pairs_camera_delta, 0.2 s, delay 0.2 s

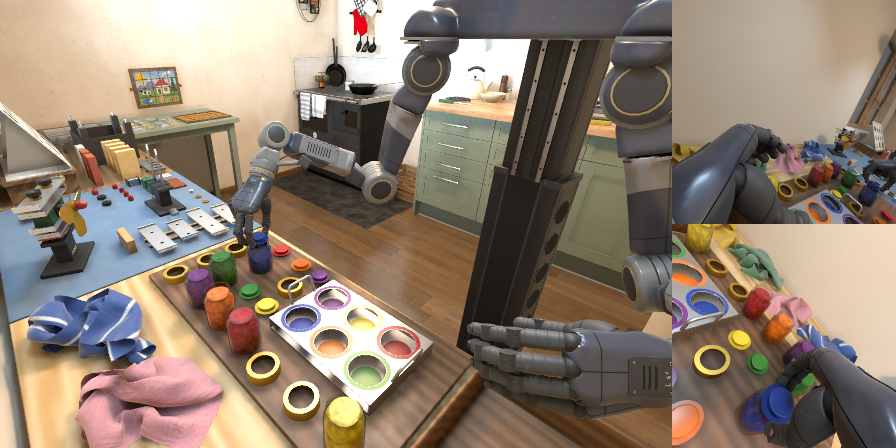R -186 28 830, -1 89 45, -44 40 -80, 44, tips 15 16 124, 24 75 126, 6 75 125, -10 42 56, -22 41 51. L 187 118 389, -58 1 81, 81 3 58, 76, tips 15 -1 124, 21 -92 126, 4 -92 125, -12 -93 122, -27 -94 107. Base. Camera 524, 0 -88 -47

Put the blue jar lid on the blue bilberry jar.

R: position x=+0 y=+4 z=+2 grip=-15 thumb thumb_x=+0 thumb_y=+11 thumb_z=-1 index index_x=-1 index_y=-5 index_z=-1 middle middle_x=+0 middle_y=-6 middle_z=-1 ring ring_x=+0 ring_y=+0 ring_z=+0 little little_x=+0 little_y=+0 little_z=+0 | L: position x=+0 y=+0 z=+0 grip=-1 thumb thumb_x=+0 thumb_y=+0 thumb_z=+1 index index_x=+0 index_y=+0 index_z=+0 middle middle_x=+0 middle_y=+0 middle_z=+0 ring ring_x=+0 ring_y=+0 ring_z=+0 little little_x=+0 little_y=+0 little_z=+0 | base forward=+0 left=+0 turn_left=+0.0
